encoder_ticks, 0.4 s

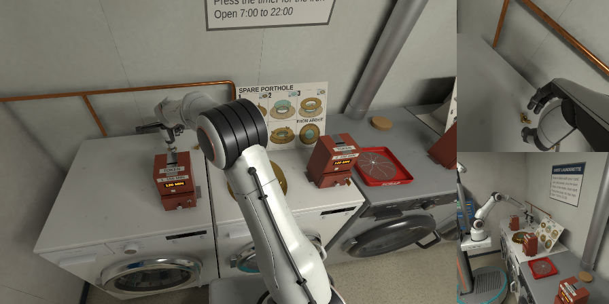R joints -26 40 81 -24 27 18, 750 337 912, 0 0 -100, 97 26 0, 45, tips 21 33 176, 34 100 178, 9 99 178, -14 57 94, -30 55 85. Torso joints 519. Base. Head -6 46. Camera 22 150 1587, 69 -7 -72, -10 -99 0
1748,2509,2965,1778,2357,2254,45,21,33,176,34,100,178,9,99,178,-14,57,94,-30,55,85,519,0,0,2048,1982,2570

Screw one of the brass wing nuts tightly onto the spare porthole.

1737,2543,2944,1662,2371,2425,33,21,38,176,34,92,178,9,94,178,-14,57,94,-30,55,85,519,0,0,2048,1983,2570
